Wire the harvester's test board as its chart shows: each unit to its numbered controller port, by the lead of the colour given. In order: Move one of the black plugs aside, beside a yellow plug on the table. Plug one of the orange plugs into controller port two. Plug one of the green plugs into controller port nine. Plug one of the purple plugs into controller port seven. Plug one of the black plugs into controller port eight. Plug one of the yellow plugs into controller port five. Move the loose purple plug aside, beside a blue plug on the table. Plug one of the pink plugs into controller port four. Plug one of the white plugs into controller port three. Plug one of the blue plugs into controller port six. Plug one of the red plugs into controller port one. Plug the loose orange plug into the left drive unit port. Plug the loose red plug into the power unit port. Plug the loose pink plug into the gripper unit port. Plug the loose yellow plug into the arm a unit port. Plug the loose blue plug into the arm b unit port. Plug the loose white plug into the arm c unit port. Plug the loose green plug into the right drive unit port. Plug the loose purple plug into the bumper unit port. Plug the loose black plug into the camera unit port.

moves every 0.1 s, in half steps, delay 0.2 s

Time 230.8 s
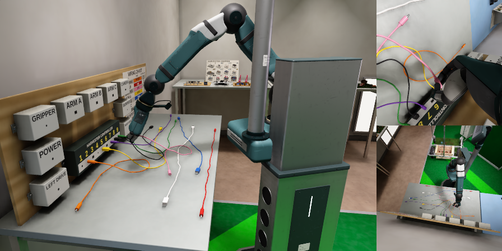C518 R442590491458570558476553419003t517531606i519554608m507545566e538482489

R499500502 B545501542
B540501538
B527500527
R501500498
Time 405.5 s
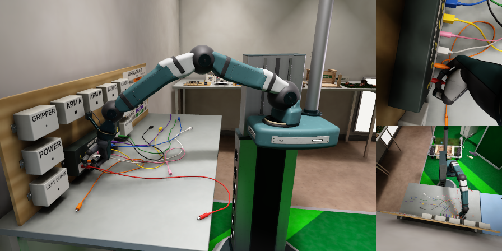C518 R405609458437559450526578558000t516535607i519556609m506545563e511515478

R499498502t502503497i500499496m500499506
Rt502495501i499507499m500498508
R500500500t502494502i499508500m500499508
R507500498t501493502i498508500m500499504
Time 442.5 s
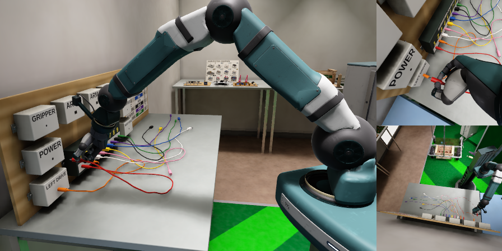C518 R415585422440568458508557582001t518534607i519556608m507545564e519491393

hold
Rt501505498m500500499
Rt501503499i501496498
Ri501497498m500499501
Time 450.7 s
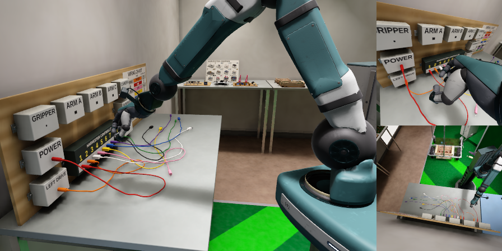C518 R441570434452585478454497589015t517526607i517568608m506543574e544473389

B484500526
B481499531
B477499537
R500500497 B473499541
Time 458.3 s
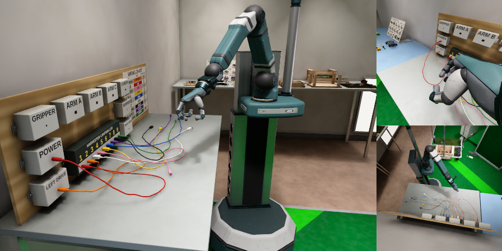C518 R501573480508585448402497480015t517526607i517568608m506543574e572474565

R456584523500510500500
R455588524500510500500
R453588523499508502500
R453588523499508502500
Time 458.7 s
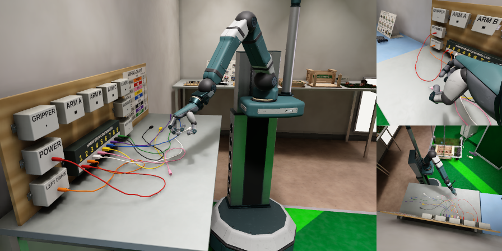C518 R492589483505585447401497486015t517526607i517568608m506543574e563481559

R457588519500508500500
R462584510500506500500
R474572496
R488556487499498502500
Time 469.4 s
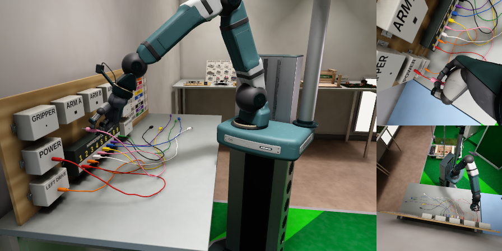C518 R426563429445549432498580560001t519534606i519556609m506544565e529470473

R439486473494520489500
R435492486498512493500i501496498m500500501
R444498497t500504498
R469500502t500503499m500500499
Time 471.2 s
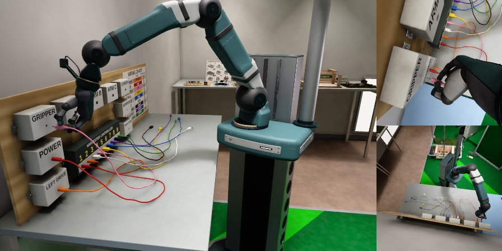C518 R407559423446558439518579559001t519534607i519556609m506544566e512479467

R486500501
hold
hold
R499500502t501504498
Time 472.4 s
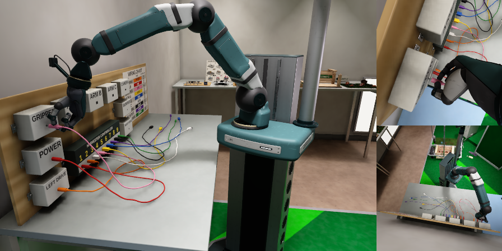C518 R403559424449561439518577562001t518534606i519556609m507544566e507482466

R482500503501506493500i504482487m500501498
R480502501500506494500
R482502500
R486500498
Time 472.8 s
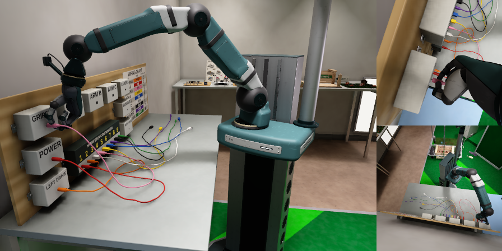C518 R401558424450564442525575562000t516535605i518556609m507544564e504485465

R487502499
R492504501
R492506503
R493506505
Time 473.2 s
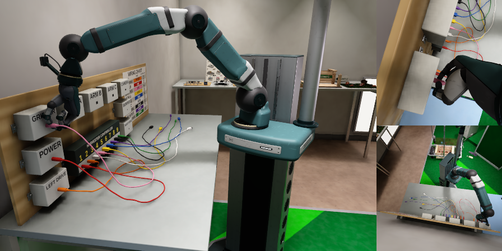C518 R399558424450565443527575561000t516536605i518556609m507545563e503487465

hold
R495502503
R493502502
hold
Rt506518491m500500499
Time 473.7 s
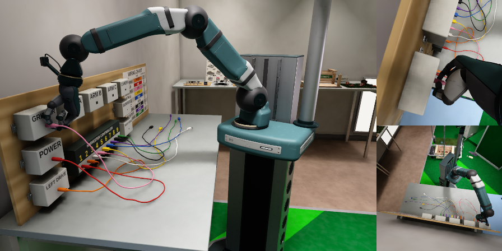C518 R399558424449565443526575561000t516535605i518556609m507545563e503486465

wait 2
R496502502
R499500502500500500500t505514493i503485490
Rt502505498i501495497
R499500502t500499500i500501500
Rt499496501i499503500
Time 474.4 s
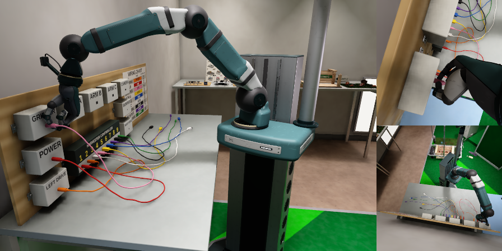C518 R399558424449564443526575561000t516535606i519556609m507545562e503486465

Rt499494501i499505500
Rt500494500i499508499m500499505
Rt502499500i500505499m500498507
R501500498i500502499m500499508
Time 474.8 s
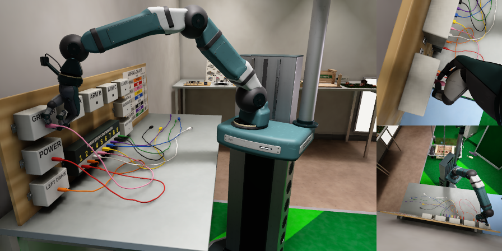C518 R399558425449564443526575561005t516532607i518559609m507545562e503486465

R503500497499500502500m500500506
R513502498495498512500m500500505
R522504496490498523500
R531504495488498529500
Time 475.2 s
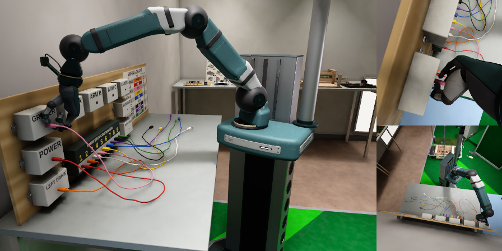C518 R399558424449563442525575561008t517531607i518563608m507544571e505484465

R529504494489498528500
R517504496493498518500
R506502500
hold
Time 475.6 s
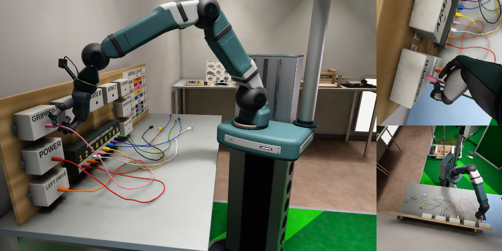C518 R404559423439549438510583555007t517531607i518563608m507543574e513478467

R500500500t500504500i501494500
hold
Rt500504500
Ri500494500
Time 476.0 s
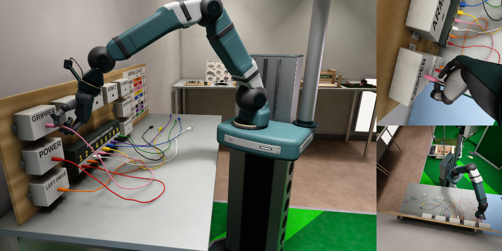C518 R405559423438547437507584554006t518531607i518562608m507543574e514477468

Rt500502500i500494500
hold
Rt500502499i500499499
Rt500502498i501495497
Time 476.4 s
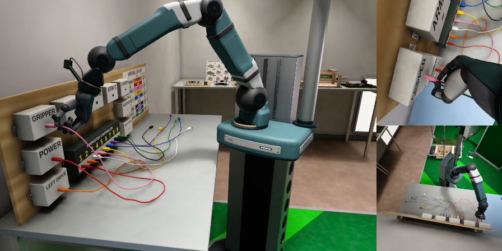C518 R405559423438547437507584554000t517536607i519555609m507543574e514477468

Rt501509494i502489493m500500498
Rt502515490i504483488m500500497
Rt503517489i504483487m500500497
R497498500t502517490i503483488m500500497
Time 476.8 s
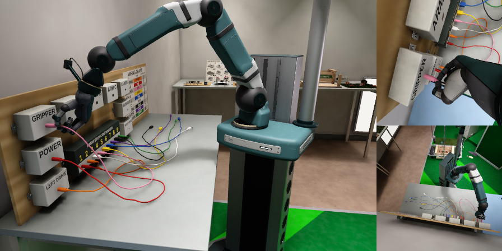C518 R405559423438547437507583555000t518537606i520552608m507543573e514477468

R493498502t502513493i503486491m500500497
R489498504500502500500t501510495i502489494m500500497
R485496503t502512494i503488492m500500497
R483494501t502514493i503486491m500500497
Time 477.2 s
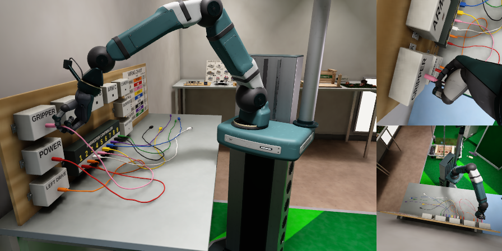C518 R405559423438547437508583555000t517537605i519552608m507543569e514478468

R480490499t503515491i503484489m500500497
R481490497t504517490i504482487m500500497
R481490497
R482494500m500501498
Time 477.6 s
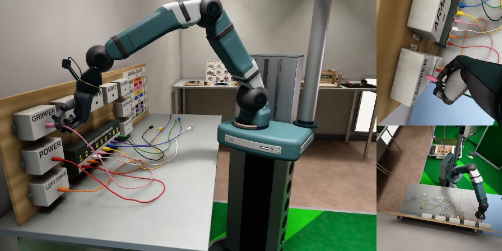C518 R404558423438548437509583555000t515538605i519553608m507544565e513478468

R482496506
hold
R482496500
R482494500499500502500
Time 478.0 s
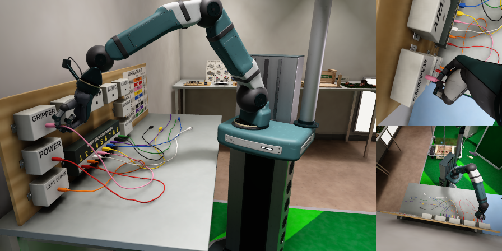C518 R404559423438547438509583555000t515538605i519553608m507544563e513478468

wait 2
R483496498
R493498499
R501500498500498500500
R504500498
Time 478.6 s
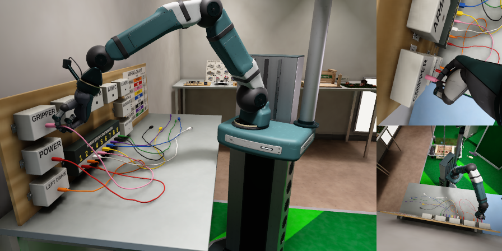C518 R404559423438547438508583554000t515538605i519553608m507544563e513478468

R504498498
hold
R504498498
Rt503514493i503485490m500501499
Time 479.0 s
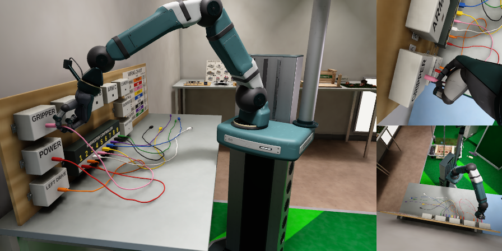C518 R405559423438547437508583555000t516538605i519552608m507544563e514477468

Rt503510495i503488493
Rt503512494i503487491
Rt503514492i503486489
Rt503516491i504484488
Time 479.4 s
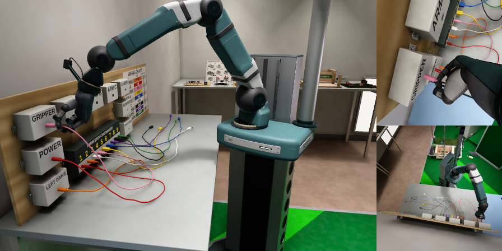C518 R405559423438547437508583555000t516537606i519551609m507545562e514477468

Rm500500501
R500500503t502510495i502492493m500499504
R499500504t502500499i500504498m500497506
Rt501492500i498512499m499499507
Rt501491501i498513499
R506496505t501491501i499511500m500500503
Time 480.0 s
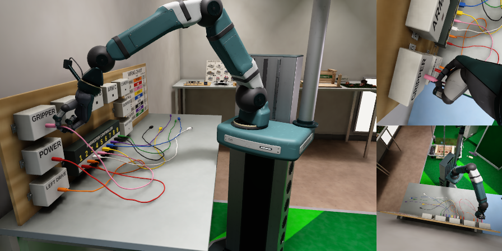C518 R405559423438547437508583555000t516538606i519553608m507544565e514477468

R512492510t500496501i499504501m500500502
R521484516500502500500t500499500m500500502
R531478522500500500500t499497500i499502500m500500504
R546474529503494503500i500502500
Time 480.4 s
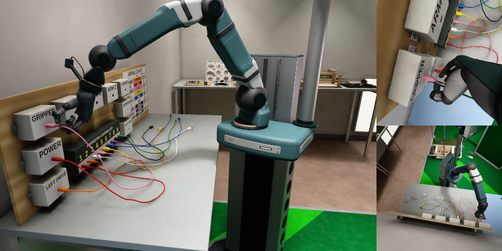C518 R406558424438547437508583555011t518528606i517566607m506543570e515477468

R558474531508486507500
R557480529512478508500t500499500i500501500
R551488523513474509500
R548494521515472510500
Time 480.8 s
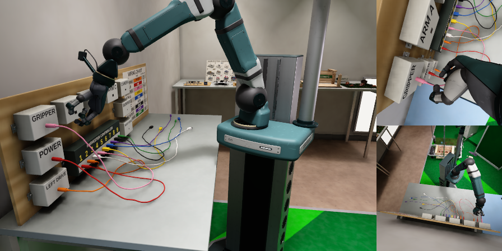C518 R416553430440547436503582557014t517526606i517567608m506543574e526471473

R550492519515472510500
R550490519516472512500
R548492518516472512500
R548492518518472510500
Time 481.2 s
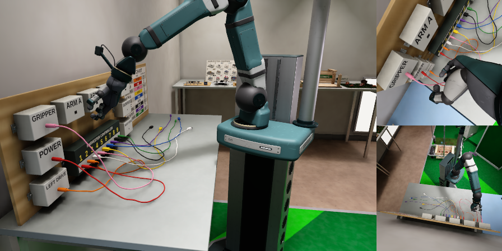C518 R427551434449550430485575564015t517526606i517568608m506543574e537467477

R549492516518472510500
R548492518516474509500
R541492514513478509500
R523496507509488505500
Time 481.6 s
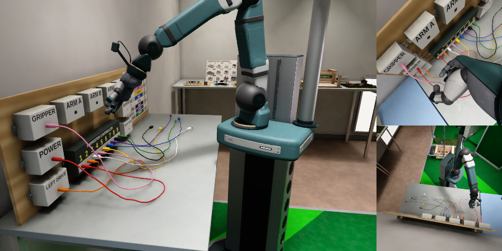C518 R440549438461556427462563568015t517526606i517568608m506543574e550465482

hold
R500500500
R500500500500500500500
hold
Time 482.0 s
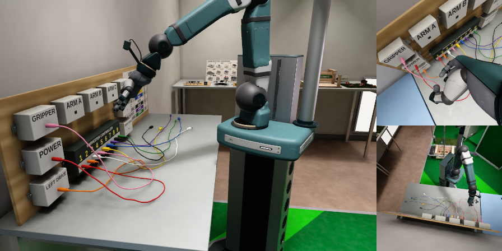C518 R444548440465559427455558568015t517526606i517568608m506543574e554464483

Rt501497505i499505507
Rt501487514i498517515
Rt502476518i498530516
Rt500468512i499528509
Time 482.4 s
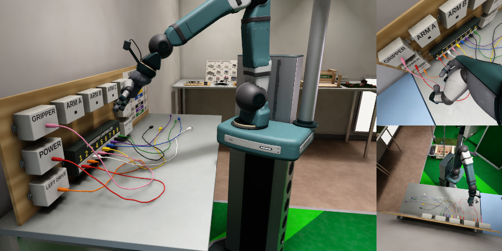C518 R444548440465559427455558568016t517525607i517569609m506543574e554464483

Rt498475504
Rt497486499i501509499
Rt497494498
hold
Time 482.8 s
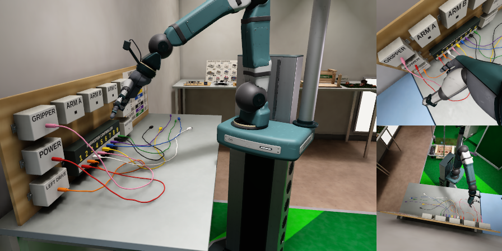C518 R444548440465559427455558568064t518494625i515601625m506543574e554464483

R500502506502498501500t499508501i499494502
R501508527507496504500t500514501i499487501
R502516552513492509500t500514501i499487501
R505524576519488511500i500490500
R509528593526486512500i500491499
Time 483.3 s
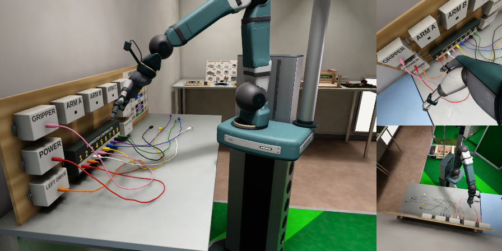C518 R444549442466560428453556568062t515494624i515599626m506543574e554464484

R507532602529486512500i500490500
R507534604529488512500t500501498i500489500
R506534606532488512500t500508499i500488500
R508532607535488509500t500511500i500488500
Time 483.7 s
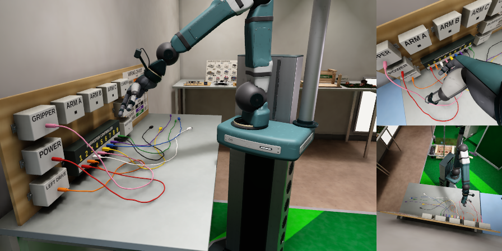C518 R446555460467569436442539572045t515504625i515584625m506543574e557464484

R509534609534488506500t500511500i500488500
R509534609536490505500t500511500i500494500
R508534607536490505500t500510500i500495500
R508534607537490503500t500510500
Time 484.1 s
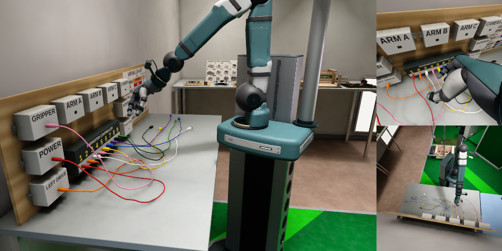C518 R448564485467582453433515572026t515515624i515569626m506543574e556464484

R509534606537490500500t501500500i500497500
R509534603537490497500t501507498i502489497m500500498
R509534603538490496500t500504500i500499500m500501500
R509532600538490496500t500504500m500500501
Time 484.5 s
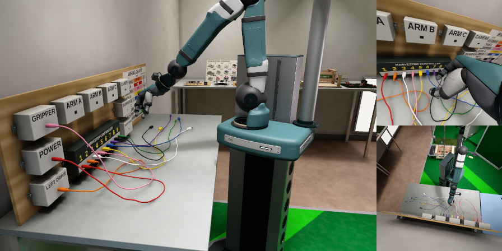C518 R449571504469590470428498569016t515524624i515566626m506543574e551465486

R508532597536490495500t500502501m500500501
R508532597536490492500t501506499i501495498m500500499
R507532596536488492500t500501500i500501500m499500500
R508532594536488489500
